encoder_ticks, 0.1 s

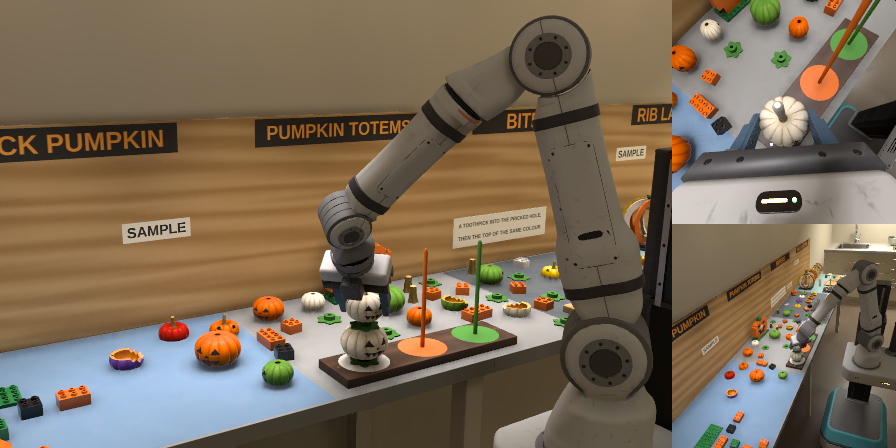R joints 52 9 127 -48 52 119, 195 -389 922, -44 -39 -81, -66 75 0, 65. Torso joints 385. Base. Camera 867 586 1334, -52 -83 -22, -85 53 1
2645,2150,3497,1505,2645,3405,65,385,0,0,2048

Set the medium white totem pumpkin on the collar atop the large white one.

2644,2152,3498,1503,2643,3408,80,385,0,0,2048
